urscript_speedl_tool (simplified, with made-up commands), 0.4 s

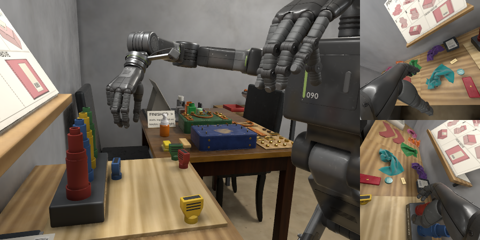R -127 162 698, -1 100 0, -33 0 -94, 46, tips 16 16 124, 23 77 125, 6 77 125, -10 41 66, -22 39 59. L 162 28 399, 0 100 0, 84 0 55, 96, tips 15 12 123, 21 -106 124, 4 -106 125, -13 -107 122, -28 -104 102. Base. Camera 434, 0 22 97, 100 -2 0

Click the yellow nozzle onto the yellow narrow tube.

right: speedl(in_tool([0.178, -0.035, 0.136, -0.01, 0.00, -0.66]), a=5)
right: rq_move(132)
right: set_thumb([0.000, 0.000, 0.000])
right: set_index([0.000, 0.000, 0.000])
right: set_middle([0.000, 0.000, 0.000])
right: set_ring([0.000, 0.000, 0.000])
right: set_little([0.000, 0.000, 0.000])
left: speedl(in_tool([0.000, 0.001, 0.000, 0.00, 0.00, 0.00]), a=5)
left: rq_move(0)
left: set_thumb([0.000, 0.000, 0.000])
left: set_index([0.000, 0.000, 0.000])
left: set_middle([0.000, 0.000, 0.000])
left: set_ring([0.000, 0.000, 0.000])
left: set_little([0.000, 0.000, 0.000])
set_base([0.000, 0.000, 0.000])
